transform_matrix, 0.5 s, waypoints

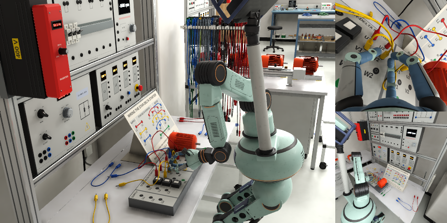R 292 284 84, 91 -2 -40, 4 -99 15, 18, tips 0 -33 146, 7 3 147, -9 5 146. Base. Camera -184 1589 881, 33 -87 -36, -94 -34 -3
matrix: 0.402 0.043 0.915 0.292 0.156 -0.987 -0.022 0.284 0.902 0.152 -0.403 0.084; gripper: 0.018; thumb: 0.000 -0.033 0.146; index: 0.007 0.003 0.147; middle: -0.009 0.005 0.146
base: 0.000 0.000 0.000

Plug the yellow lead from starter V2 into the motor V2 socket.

matrix: 0.446 0.172 0.878 0.269 0.235 -0.970 0.070 0.318 0.864 0.175 -0.473 0.144; gripper: 0.017; middle: -0.008 0.005 0.147
base: -0.001 0.000 0.000
